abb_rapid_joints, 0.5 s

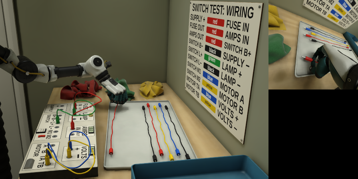R joints 42 -8 46 -39 -66 71, 648 -228 18, 7 5 -100, 56 -83 0, 0, tips 17 37 106, 19 52 107, 6 44 67, -10 40 59, -21 39 54. Torso joints 348. Base. Camera 45 -1314 503, 51 80 -31, 84 -54 0
MoveAbsJ [42.3,-7.7,46.0,-38.7,-66.3,70.8], vmax, fine, tool0;
g_MoveTo 0.0;
Set_thumb [17.1,37.0,105.9];
Set_index [19.4,52.3,107.4];
Set_middle [6.4,43.6,66.5];
Set_ring [-9.5,40.1,59.2];
Set_little [-20.9,39.3,53.9];
Set_torso [347.6];
Set_base [0.0,0.0,0.0];

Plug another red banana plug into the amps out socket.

MoveAbsJ [42.4,-8.1,50.4,-38.0,-70.0,68.0], vmax, fine, tool0;
Set_thumb [18.1,45.0,101.9];
Set_index [21.1,44.1,103.3];
Set_middle [6.5,44.6,62.6];
Set_ring [-10.5,41.9,56.5];
Set_little [-21.2,41.2,51.5];
Set_base [0.1,0.0,0.0];
